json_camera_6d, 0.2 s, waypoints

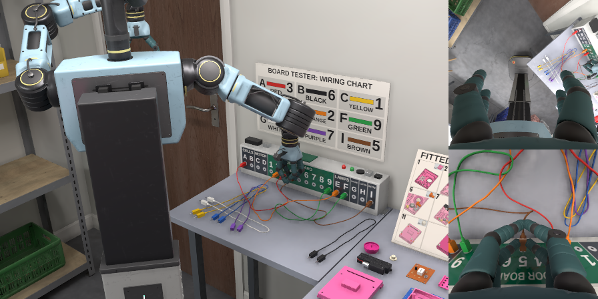R 238 104 1851, 5 92 40, -75 -23 62, 0, tips 19 -3 131, 19 6 132, -19 10 131, -19 -11 131. L -283 -303 1727, 5 91 40, 99 -9 8, 112, tips 19 66 131, 19 -66 131, -19 -66 131, -19 66 131. Base. Camera 936, -5 -91 -40
{"right": {"position": [0.238, 0.104, 1.851], "rotation": [-0.659, 0.328, -0.677, -0.751, -0.232, 0.618], "gripper": 0.000, "thumb": [0.019, -0.003, 0.131], "index": [0.019, 0.006, 0.132], "middle": [-0.019, 0.010, 0.131], "ring": [-0.019, -0.011, 0.131]}, "left": {"position": [-0.283, -0.303, 1.727], "rotation": [-0.108, -0.396, 0.912, 0.993, -0.091, 0.078], "gripper": 0.112, "thumb": [0.019, 0.066, 0.131], "index": [0.019, -0.066, 0.131], "middle": [-0.019, -0.066, 0.131], "ring": [-0.019, 0.066, 0.131]}, "base": [0.000, 0.000, 0.000]}

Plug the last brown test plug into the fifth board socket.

{"right": {"position": [0.241, 0.121, 1.862], "rotation": [-0.650, 0.340, -0.679, -0.758, -0.231, 0.610], "gripper": 0.000, "thumb": [0.018, 0.026, 0.110], "index": [0.019, -0.035, 0.096], "middle": [-0.019, -0.031, 0.099], "ring": [-0.019, 0.029, 0.100]}, "left": {"position": [-0.283, -0.303, 1.727], "rotation": [-0.108, -0.395, 0.912, 0.993, -0.091, 0.078], "gripper": 0.112, "thumb": [0.019, 0.066, 0.131], "index": [0.019, -0.066, 0.131], "middle": [-0.019, -0.066, 0.131], "ring": [-0.019, 0.066, 0.131]}, "base": [0.000, 0.000, 0.000]}
